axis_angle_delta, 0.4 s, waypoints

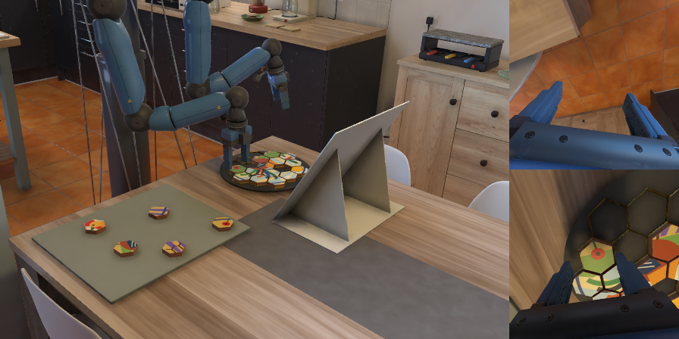R 389 15 794, 1 0 -100, 18 98 0, 66. L 276 467 864, 14 17 -97, -79 62 0, 94. Base. Camera 1376 -1329 1568, -51 75 -43, 82 57 3

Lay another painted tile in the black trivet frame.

right position: -0.3 -8.9 1.5; rotation: 0.00 0.00 -1.00 27.7
left position: 0.0 0.0 0.0
base: 0.0 0.0 0.0
